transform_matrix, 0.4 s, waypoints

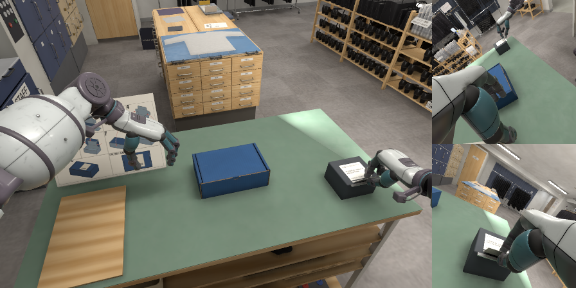R 595 -310 921, 40 0 -92, 90 -19 39, 0, tips 22 47 153, 24 69 155, 8 54 93. L 729 325 1015, -1 1 -100, -2 100 1, 72, tips 22 -12 153, 30 -105 155, 5 -105 154. Base. Camera 140 253 1535, 76 -14 -64, -21 -98 -3
right matrix: 0.177 0.898 0.403 0.595 0.981 -0.195 0.003 -0.310 0.081 0.394 -0.915 0.921; gripper: 0.000; thumb: 0.022 0.047 0.153; index: 0.024 0.069 0.155; middle: 0.008 0.054 0.093
left matrix: -1.000 -0.025 -0.008 0.729 -0.025 1.000 0.009 0.325 0.008 0.009 -1.000 1.015; gripper: 0.072; thumb: 0.022 -0.012 0.153; index: 0.030 -0.105 0.155; middle: 0.005 -0.105 0.154
base: 0.000 0.000 0.000

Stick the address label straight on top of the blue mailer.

right matrix: 0.189 0.896 0.401 0.602 0.979 -0.206 -0.002 -0.310 0.081 0.393 -0.916 0.937; thumb: 0.023 0.063 0.148; index: 0.027 0.052 0.149; middle: 0.008 0.053 0.089
left matrix: -1.000 -0.025 -0.008 0.729 -0.025 1.000 0.008 0.325 0.008 0.009 -1.000 1.015
